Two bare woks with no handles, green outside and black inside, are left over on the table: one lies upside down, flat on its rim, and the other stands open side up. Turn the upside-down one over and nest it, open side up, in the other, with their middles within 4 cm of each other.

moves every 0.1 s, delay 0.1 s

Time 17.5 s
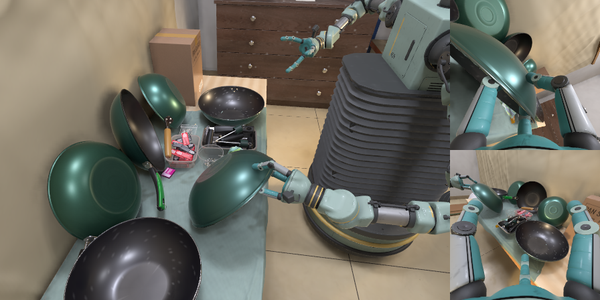C541 R574613544421507439444535575142t500418647i571541647m429541647e672573614 L521629381414495550504400497000t500509644i505495640m494495640e641624344

L489488506497500496500t500475483m523515480
L490488506497500496500
L492490505497500496500
L494492504i478514481
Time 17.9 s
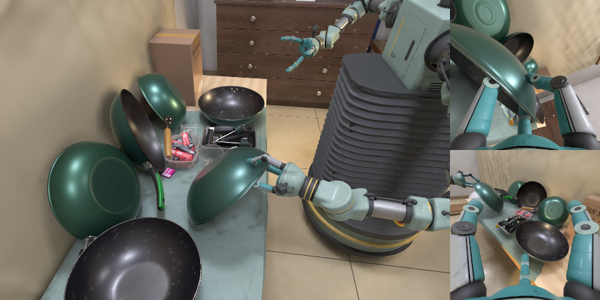C541 R574613544421507439444535575142t500418647i571541647m429541647e672573614 L517626383414500550500400500000t500509644i505495640m495495641e637618341

L496494502498499498500m523516479
hold
hold
L501498500499500500500
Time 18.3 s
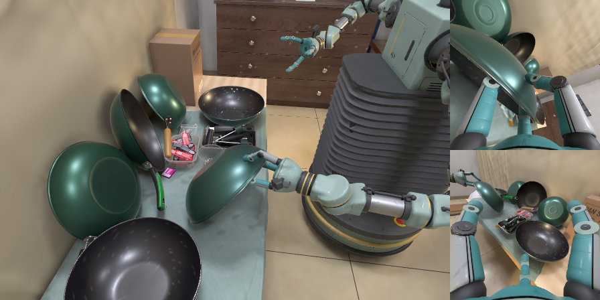C541 R574613544421507439444535575142t500418647i571541647m429541647e672573614 L516625384413502550498400501000t500508644i505495640m495495641e635616340

hold
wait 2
L493491509497497496500
L485484518495495492500
L481479522494493490500
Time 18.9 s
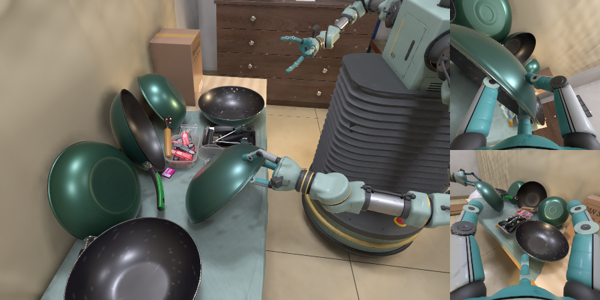C541 R574613544421507439444535575142t500418647i571541647m429541647e672573614 L514623386413505548495400503000t500508644i505495640m495495641e632612338

L482481519494493489500
L484483514495493489500e465447491
L486483511495494489500e468453496
L487482510494495488500i477515480
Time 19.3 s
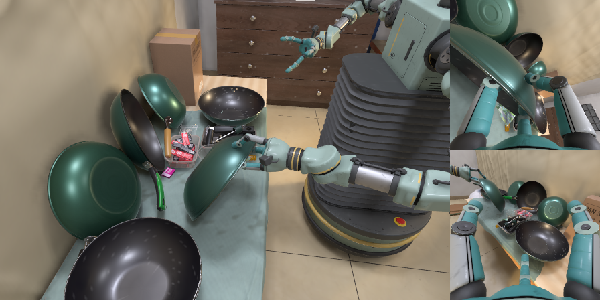C541 R574613544421507439444535575142t500418647i571541647m429541647e672573614 L507619392411519541483402507000t500508644i505494640m495494641e620594334

L488481510494496488500
L488479509493496487500
L491482507495497489500e480474505
L495486505
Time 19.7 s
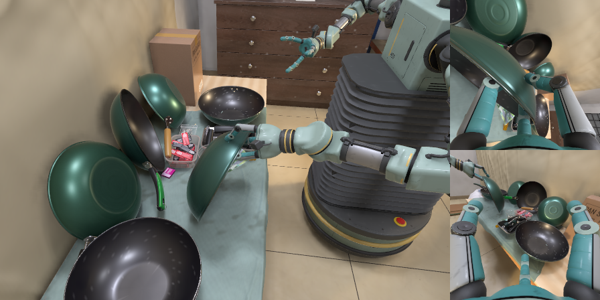C541 R574613544421507439444535575142t500418647i571541647m429541647e672573614 L503615395412534535469406512000t500508644i505494640m495494641e612582335

Lt500476483i477517480
hold
L501494501500500501500
hold
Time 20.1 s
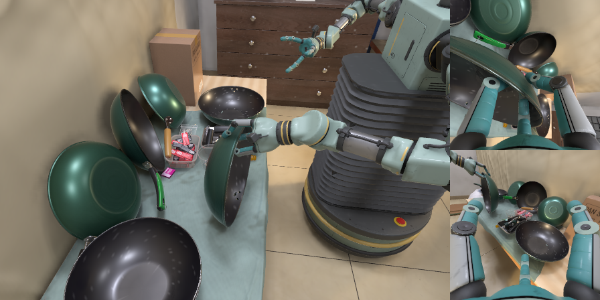C541 R574613544421507439444535575142t500418647i571541647m429541647e672573614 L502614395413537534466407514001t500509645i504494641m495494641e611581335

hold
Lm524517478
L500494500500500499500t500475482i477517479
L498486502497499493500
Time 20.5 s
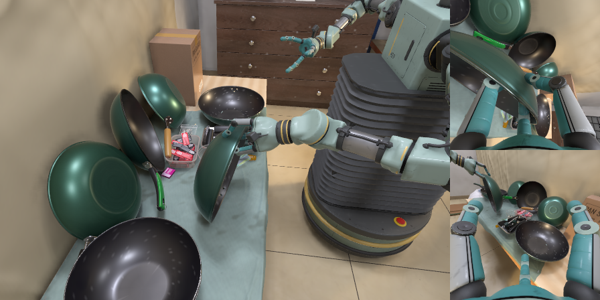C541 R574613544421507439444535575142t500418647i571541647m429541647e672573614 L502613395413537534465407514000t500507644i504493641m495493641e610581335

L495478505495498486500
L494472508493497481500
L496472509492496478500
L498475510492496477500
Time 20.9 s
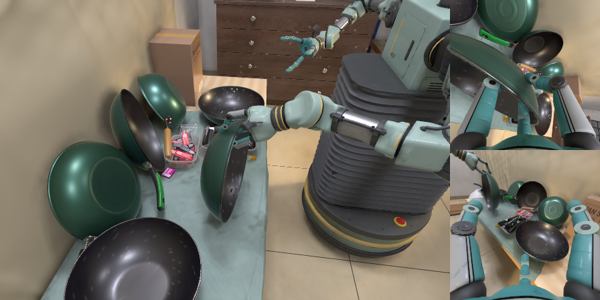C541 R574613544421507439444535575142t500418647i571541647m429541647e672573614 L500608397421554528449416518000t500507644i504493641m495493642e604572338

L500477511492495477500t500475482m525518477
L501480512493494477500i476518478
L502482515494492478500
L503485518495490479500
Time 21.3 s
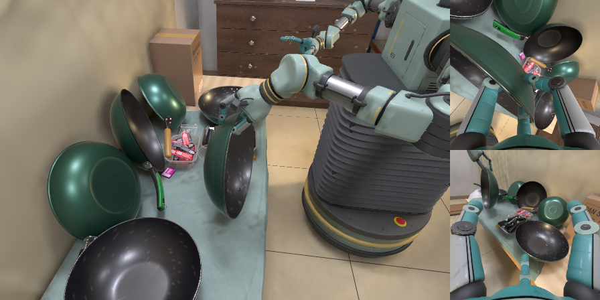C541 R574613544421507439444535575142t500418647i571541647m429541647e672573614 L500603400436575518428433520000t500507644i505493641m495493642e593563346

L504488521496487480500
L505491524497484482500
L505493527498481483500
L506495529499479484500
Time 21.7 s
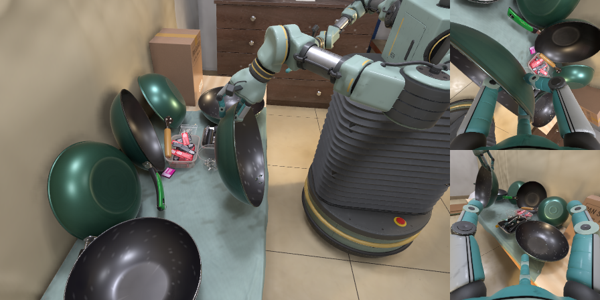C541 R574613544421507439444535575142t500418647i571541647m429541647e672573614 L501601407451587507414450509000t500507644i505494641m495493642e584556357

L506496530500479485500i476517478
L506496530500479485500e476479545
L506497530500479485500e478479547
L506498530501479485500e479482548
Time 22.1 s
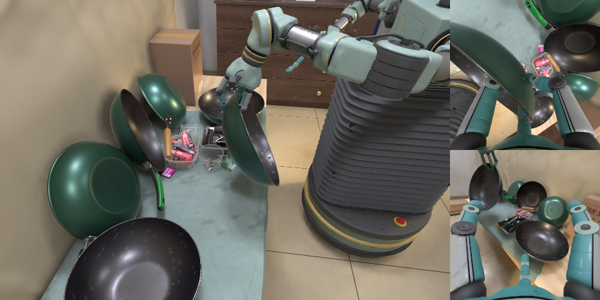C541 R574613545421507439444535575142t500418647i571541647m429541647e672573614 L503602416465594497407465488000t500507644i505494641m495493642e576549370

L506499531502478485500e482487547
L506500532504478486500e483492546
L507502533505478487500e486494543
L507503534507478488500i475516478e488497540
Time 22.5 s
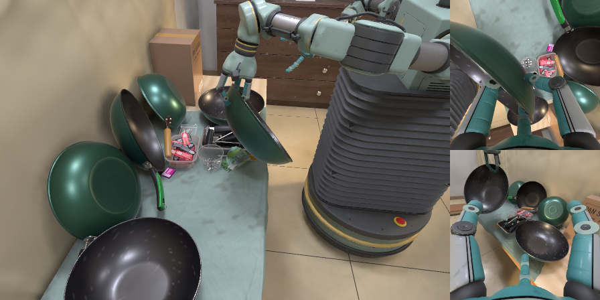C541 R574613545421507439444535575142t500418647i571541647m429541647e672573614 L505603426480598494409479464000t500507644i505494641m495494642e570545384

L508503534507477488500e489500539
L507504534508477488500e491502537
L507504534508477488500e492503537
L507505534508477488500e493504535
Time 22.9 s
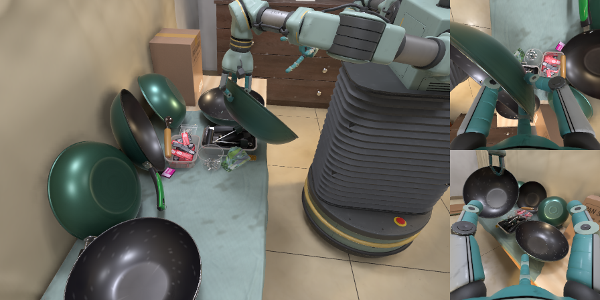C541 R574613545421507439444535575142t500418647i571541647m429541647e672573614 L507605438492600497419492441000t500507645i505494641m495494642e567545395

L507504534508477489500e494506534
L508505534509477489500m524517478e494508532
L508506534509477490500
L509509535510477491500
